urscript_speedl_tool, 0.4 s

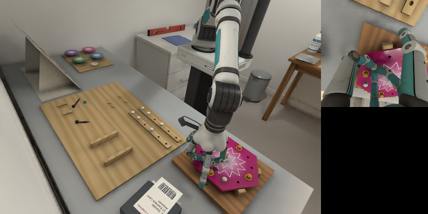R 186 515 410, 0 100 1, 99 0 10, 9, tips 0 -13 132, 89 -29 145, 7 10 132, -8 11 132, -90 -30 144. Base. Camera 1378, 5 60 80, 100 -8 0

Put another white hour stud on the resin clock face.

speedl(in_tool([0.000, 0.002, 0.009, 0.00, 0.00, 0.00]), a=5)
rq_move(255)
set_thumb([0.000, 0.000, 0.000])
set_index([0.000, 0.000, 0.000])
set_middle([0.000, 0.000, 0.000])
set_ring([0.000, 0.000, 0.000])
set_little([0.000, 0.000, 0.000])
set_base([0.000, 0.000, 0.000])
